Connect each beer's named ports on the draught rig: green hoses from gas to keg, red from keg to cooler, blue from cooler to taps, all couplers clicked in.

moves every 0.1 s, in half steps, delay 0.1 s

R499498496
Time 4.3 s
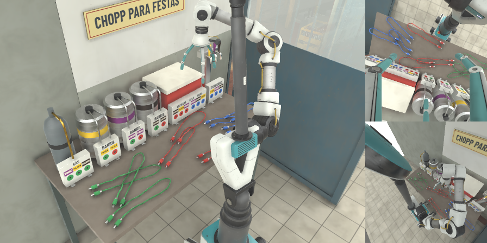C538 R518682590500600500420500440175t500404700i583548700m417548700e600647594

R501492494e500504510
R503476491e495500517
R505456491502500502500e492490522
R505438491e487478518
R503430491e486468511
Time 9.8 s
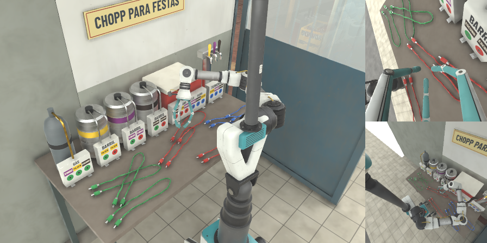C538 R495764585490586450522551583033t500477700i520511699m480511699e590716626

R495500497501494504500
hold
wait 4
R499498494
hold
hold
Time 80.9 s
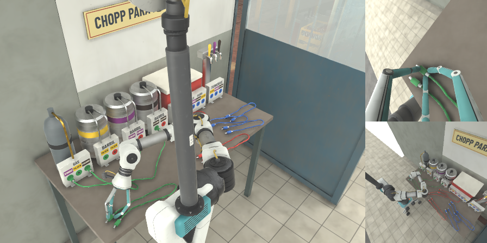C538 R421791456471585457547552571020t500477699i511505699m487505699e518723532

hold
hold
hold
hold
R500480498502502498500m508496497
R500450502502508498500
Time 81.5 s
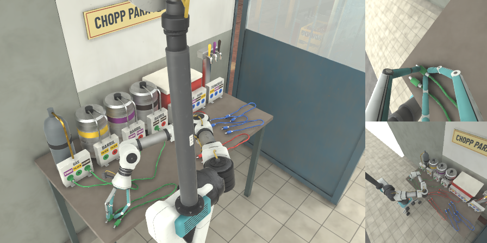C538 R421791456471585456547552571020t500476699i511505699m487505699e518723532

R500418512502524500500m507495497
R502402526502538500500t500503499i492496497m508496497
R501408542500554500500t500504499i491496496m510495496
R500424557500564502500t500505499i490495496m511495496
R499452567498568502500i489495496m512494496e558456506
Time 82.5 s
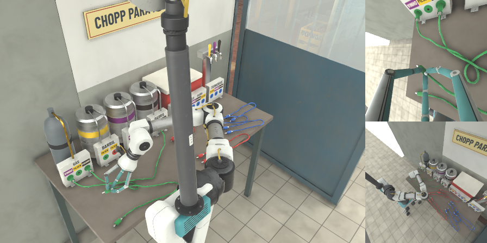C538 R419771479448584486581554522012t500482698i509502698m490503698e532708535

R491500579501572504500
R491500579501572504500i488497496e496490501
R491500579501572504500i488498496e486492500
R491500577503572504500e478492502
R490500573503568504500e469498499
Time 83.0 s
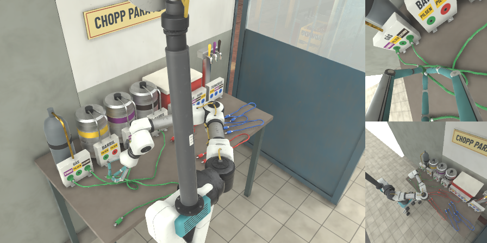C538 R418771498446583513581556481012t500482698i509503698m489503698e532707535

R490500569503562504500e465500498
R487506563503554506500m513496496e469504499
R482512562505546507500m513496495
R478520559508536509500
R475526555510526510500i487498495
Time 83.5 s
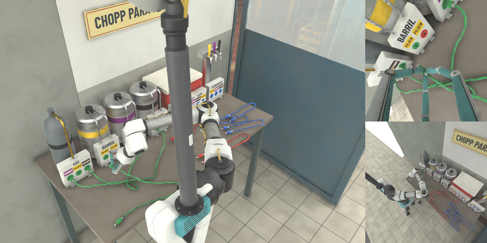C538 R416772513452581535565559452012t500483698i509503698m490504698e526707535

R473532553512518512500
R470536552512514512500t500503499
R473532545510510512500
R478526534510508510500
R488516522
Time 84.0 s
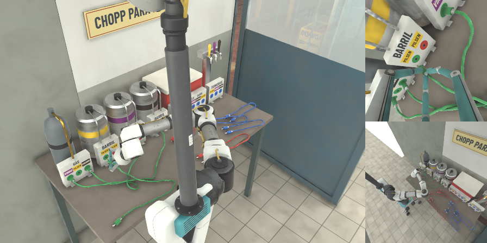C538 R410779525451574546554567449012t500483698i509503698m490504698e522712534

Ri487499495m513496495
Rt500501500m512497496
R500498498
hold
Ri487499496
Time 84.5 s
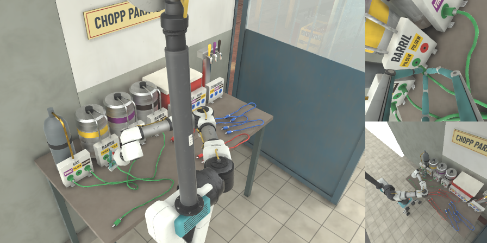C538 R409780528450572549552570450011t500484698i508503698m490504698e522714534

hold
Rm513497496
Rm513497495
hold
hold
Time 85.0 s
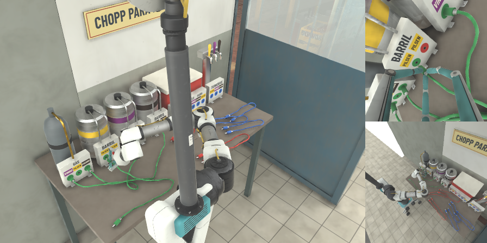C538 R409780528450572549552570450011t500484698i509503698m490504698e522714534

R499494504i486499495
R498492511
R496492513
R493498509
R491502508
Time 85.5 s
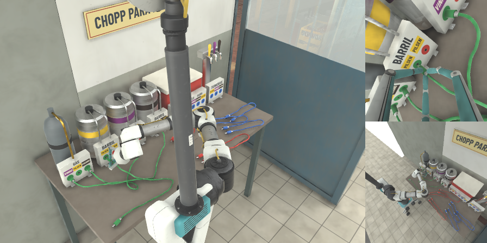C538 R408779529450572549552570450011t500484698i508504698m490504698e522713534

R490504504t499500500
R490502504i486499495m514497495e498496500
R490500504
R492498503501502506500
R494500501500506510500
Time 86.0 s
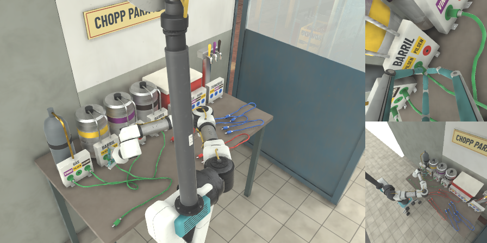C538 R407780531451572549552570450012t500484698i508504698m490504698e521713534

R494502501500508514500i487499496
R492502501500508514500t500504499i490494496m511495496
Rm511494496
hold
Rt500501499i489494496
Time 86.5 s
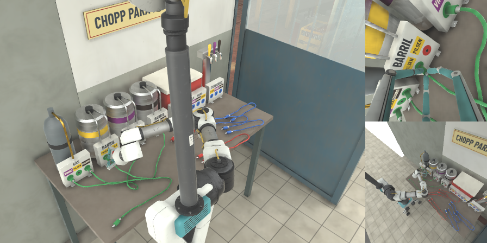C538 R406780531447568551544573448011t500486697i509505698m490506698e522715534

hold
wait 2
R495498507507500507500t500505499i483492493m516491494
R492498512512500512500i482491493m517491493
R490498514517500515500
R489496516517500515500m518490493
